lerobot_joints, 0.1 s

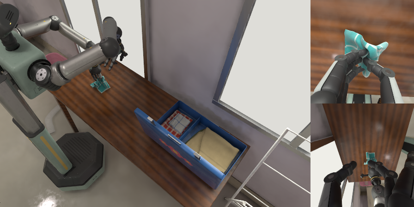R joints 119 37 -119 100 -73 23 -28, 546 -213 359, -1 7 -100, -100 2 1, 27, tips 0 -23 145, 23 102 129, 0 21 146, -23 101 131. L joints 81 6 -113 83 -65 -7 -103, 483 2 87, 0 1 -100, -1 -100 -1, 0, tips 0 11 144, 23 1 144, 0 -7 147, -23 2 144. Torso joints 853. Base. Camera -194 -1165 1452, 46 39 -80, 64 -76 0
{"right_j1.pos": 119.4, "right_j2.pos": 37.3, "right_j3.pos": -118.9, "right_j4.pos": 100.2, "right_j5.pos": -72.5, "right_j6.pos": 23.0, "right_j7.pos": -28.1, "right_grip.pos": 21, "right_thumb_x.pos": 0.0, "right_thumb_y.pos": -22.9, "right_thumb_z.pos": 144.8, "right_index_x.pos": 23.0, "right_index_y.pos": 102.3, "right_index_z.pos": 129.4, "right_middle_x.pos": 0.0, "right_middle_y.pos": 21.5, "right_middle_z.pos": 146.4, "right_ring_x.pos": -23.0, "right_ring_y.pos": 100.9, "right_ring_z.pos": 130.8, "left_j1.pos": 80.9, "left_j2.pos": 6.3, "left_j3.pos": -113.1, "left_j4.pos": 83.0, "left_j5.pos": -65.5, "left_j6.pos": -6.6, "left_j7.pos": -103.4, "left_grip.pos": 0, "left_thumb_x.pos": 0.0, "left_thumb_y.pos": 10.6, "left_thumb_z.pos": 144.0, "left_index_x.pos": 23.0, "left_index_y.pos": 1.2, "left_index_z.pos": 143.9, "left_middle_x.pos": 0.0, "left_middle_y.pos": -6.8, "left_middle_z.pos": 147.3, "left_ring_x.pos": -23.0, "left_ring_y.pos": 2.1, "left_ring_z.pos": 143.9, "t1.pos": 853.2, "forward.pos": 0.0, "left.pos": 0.0, "turn_left.pos": 0.0}

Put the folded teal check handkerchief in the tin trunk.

{"right_j1.pos": 119.4, "right_j2.pos": 37.3, "right_j3.pos": -118.9, "right_j4.pos": 100.2, "right_j5.pos": -72.5, "right_j6.pos": 23.0, "right_j7.pos": -28.1, "right_grip.pos": 21, "right_thumb_x.pos": 0.0, "right_thumb_y.pos": -23.8, "right_thumb_z.pos": 144.7, "right_index_x.pos": 23.0, "right_index_y.pos": 102.6, "right_index_z.pos": 129.2, "right_middle_x.pos": 0.0, "right_middle_y.pos": 21.8, "right_middle_z.pos": 146.7, "right_ring_x.pos": -23.0, "right_ring_y.pos": 103.2, "right_ring_z.pos": 128.5, "left_j1.pos": 82.2, "left_j2.pos": 7.4, "left_j3.pos": -111.0, "left_j4.pos": 85.2, "left_j5.pos": -68.1, "left_j6.pos": -6.3, "left_j7.pos": -97.6, "left_grip.pos": 0, "left_thumb_x.pos": 0.0, "left_thumb_y.pos": -0.1, "left_thumb_z.pos": 139.0, "left_index_x.pos": 23.0, "left_index_y.pos": 2.2, "left_index_z.pos": 143.8, "left_middle_x.pos": 0.0, "left_middle_y.pos": 3.8, "left_middle_z.pos": 143.0, "left_ring_x.pos": -23.0, "left_ring_y.pos": 2.5, "left_ring_z.pos": 143.6, "t1.pos": 853.2, "forward.pos": 0.0, "left.pos": -0.2, "turn_left.pos": 0.0}
